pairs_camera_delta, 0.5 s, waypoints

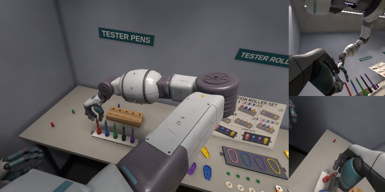R -272 125 801, 2 82 58, -94 -19 30, 22, tips 21 37 153, 33 79 154, 9 80 154. L -470 280 616, 71 -12 69, -28 86 43, 30, tips 22 -33 154, 30 -83 155, 6 -84 154. Base. Camera 1598, 8 -80 -60

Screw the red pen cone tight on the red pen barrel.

R: position x=+0 y=+1 z=+3 rotation rx=+2.9 ry=-33.9 rz=-25.4 grip=+1 thumb thumb_x=+0 thumb_y=+0 thumb_z=+0 index index_x=+1 index_y=+1 index_z=+0 middle middle_x=+0 middle_y=+0 middle_z=+0 | L: position x=+0 y=+0 z=+0 grip=+1 thumb thumb_x=+0 thumb_y=+0 thumb_z=+0 index index_x=+0 index_y=+0 index_z=+0 middle middle_x=+0 middle_y=+0 middle_z=+0 | base forward=+0 left=+0 turn_left=+0.0
